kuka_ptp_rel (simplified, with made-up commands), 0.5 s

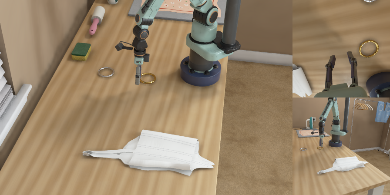R joints -10 32 -26 134 -15 12 33, 285 -42 77, 7 1 -100, -65 -76 -6, 36. Camera 1136 1229 1216, -45 -64 -63, -82 57 1

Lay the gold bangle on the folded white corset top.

PTP_REL {A1 3.70, A2 -1.21, A3 -2.87, A4 5.85, A5 0.13, A6 -2.16, A7 -6.78}
